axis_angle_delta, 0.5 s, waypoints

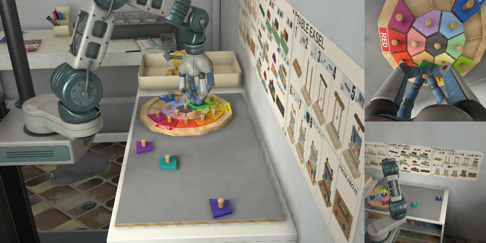R 513 112 93, 3 4 -100, 93 36 4, 7, tips 0 -12 157, 13 0 157, 0 15 157, -13 0 157. Base. Camera 490 -1137 655, -2 89 -46, 100 1 -3

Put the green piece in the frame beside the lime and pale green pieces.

position: 1.0 12.9 -0.5; rotation: 0.08 -0.12 0.99 23.0; gripper: 0.0; thumb: 0.0 1.4 -0.8; index: -2.0 0.0 -1.2; middle: 0.0 -2.2 -1.2; ring: 1.8 0.0 -1.1
base: 0.0 0.0 0.0
